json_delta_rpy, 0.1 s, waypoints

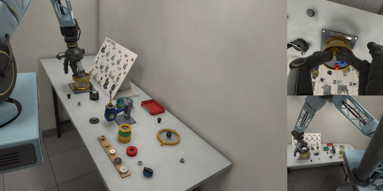R 379 687 95, 12 2 -99, -28 96 -2, 7, tips 0 -18 158, 30 97 175, 0 13 160, -30 96 175. Camera 199 -487 603, 43 77 -47, 90 -43 11

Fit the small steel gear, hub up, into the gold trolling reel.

{"arm": {"position": {"x": 0.0, "y": 0.2, "z": 3.9}, "rotation": {"roll": 0.3, "pitch": 0.0, "yaw": 0.0}, "grip": 0.11, "thumb": {"thumb_x": 0.0, "thumb_y": -5.4, "thumb_z": 0.0}, "index": {"index_x": 0.0, "index_y": 18.3, "index_z": -10.2}, "middle": {"middle_x": 0.0, "middle_y": 6.9, "middle_z": 0.0}, "ring": {"ring_x": 0.0, "ring_y": 18.2, "ring_z": -10.1}}}
